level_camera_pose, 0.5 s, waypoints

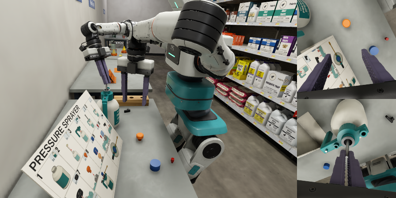R -193 282 814, 34 91 -23, 57 0 82, 6. L -39 289 621, -1 100 0, 96 1 -27, 71. Base. Camera 536, 3 41 91, 100 -6 0
R452571454534591477557500582006 L490572405499600500596501473071 B500500500

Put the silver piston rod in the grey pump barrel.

R452577454534591477557500582000
